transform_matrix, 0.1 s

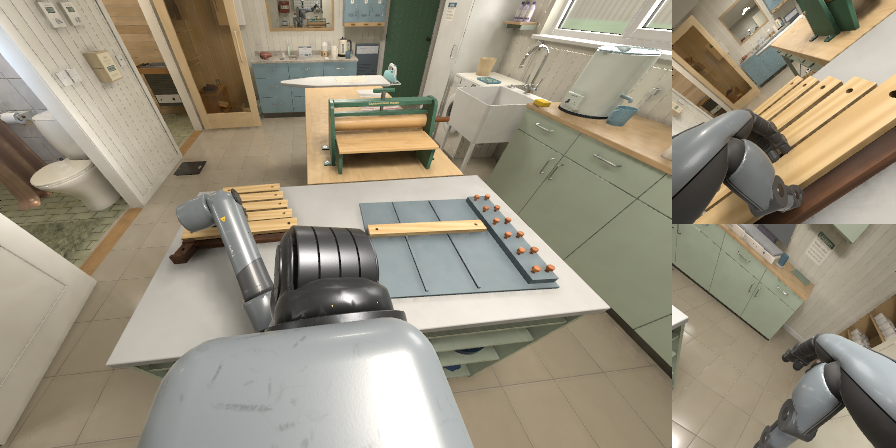R 586 -68 339, 0 0 -100, 100 0 0, 96, tips 17 -13 122, 29 106 123, 6 107 125, -18 107 121. L -191 638 58, 2 14 -99, 0 -99 -14, 40, tips 17 -19 123, 26 -75 125, 6 -75 125, -13 -42 57. Base. Head 83 45. Camera 60 82 587, 9 70 -70, 99 -12 0
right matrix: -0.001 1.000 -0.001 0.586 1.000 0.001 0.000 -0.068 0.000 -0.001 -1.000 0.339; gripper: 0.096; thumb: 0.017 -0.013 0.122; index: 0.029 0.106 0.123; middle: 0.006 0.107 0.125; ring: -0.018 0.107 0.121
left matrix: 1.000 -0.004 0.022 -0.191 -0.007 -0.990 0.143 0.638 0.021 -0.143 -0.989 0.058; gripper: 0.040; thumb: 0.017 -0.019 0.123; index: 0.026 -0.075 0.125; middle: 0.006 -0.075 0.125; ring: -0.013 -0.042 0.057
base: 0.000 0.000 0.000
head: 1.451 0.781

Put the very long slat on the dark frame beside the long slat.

left matrix: 1.000 -0.005 0.022 -0.191 -0.007 -0.994 0.107 0.637 0.022 -0.107 -0.994 0.058; gripper: 0.025; thumb: 0.017 -0.023 0.123; index: 0.026 -0.072 0.125; middle: 0.006 -0.072 0.125; ring: -0.013 -0.043 0.057
